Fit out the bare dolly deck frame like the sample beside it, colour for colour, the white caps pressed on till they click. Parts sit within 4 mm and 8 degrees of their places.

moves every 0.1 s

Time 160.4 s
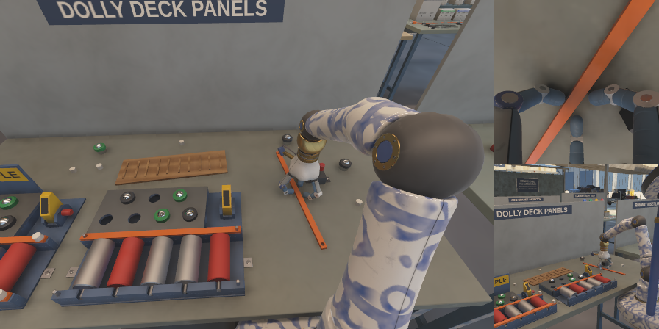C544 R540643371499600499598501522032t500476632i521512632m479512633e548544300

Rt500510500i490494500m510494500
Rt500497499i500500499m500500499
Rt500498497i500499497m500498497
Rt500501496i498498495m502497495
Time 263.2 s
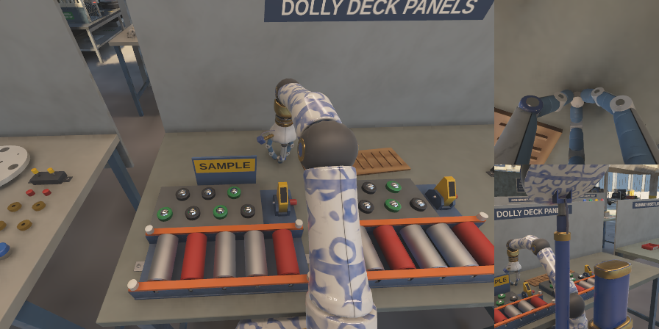C544 R528638407500600500494500600012t500487646i513507646m487507646e533564327

R500493500t500510495
R501486499
R507483494
R516482487500502500500
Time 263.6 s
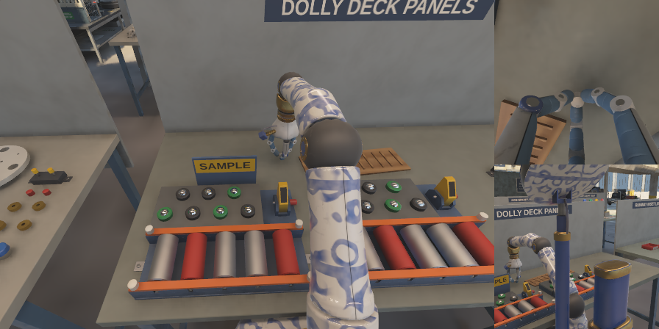C544 R530633406500600500494500600012t500487646i513507646m487507646e534562326

R530482476499504500500
R542481466499505500500
R548481461500506500500
R549482459500506500500
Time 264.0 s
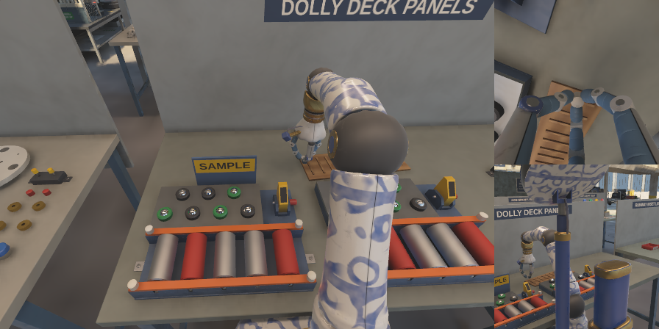C544 R548625391500600501502499600012t500487646i513507646m487507646e540551313

R549483459499506500500
R550485459499506500500
R549488459499506500500
R549490460499506499500
